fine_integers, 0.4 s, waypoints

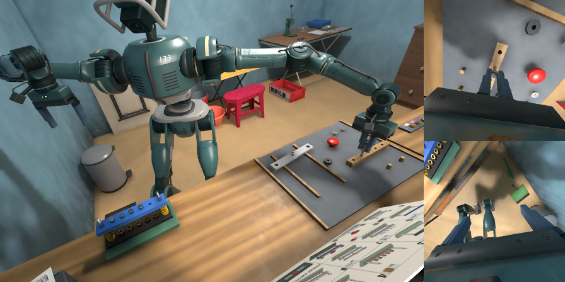R 329 -255 310, 0 0 -100, 0 -100 0, 110. L 257 763 73, 0 0 -100, -82 -57 0, 14. Base. Camera 887 313 623, -79 -13 -60, -7 99 -13
32936,-25472,30998,31412,6,4,11000,25682,76348,7252,27800,-14618,55,1371,0,0,0

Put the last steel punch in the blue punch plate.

32934,-25471,30999,31414,7,5,11000,30491,62016,11731,27677,-14704,50,760,14,30,-1
